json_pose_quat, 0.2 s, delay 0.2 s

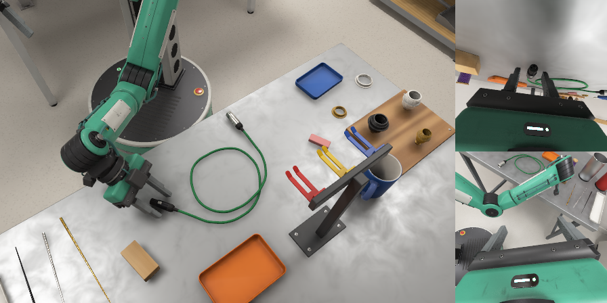R 504 14 221, 16 75 -64, 95 4 29, 110. L 679 433 18, 1 71 -71, -100 1 -1, 46. Camera 953 667 794, -50 -15 -85, -32 95 3
{"right": {"position": [0.504, 0.014, 0.221], "rotation": [0.198, -0.580, -0.694, -0.378], "gripper": 0.110}, "left": {"position": [0.679, 0.433, 0.018], "rotation": [0.275, -0.651, 0.655, 0.266], "gripper": 0.046}}

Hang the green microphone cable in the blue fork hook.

{"left": {"gripper": 0.000}}
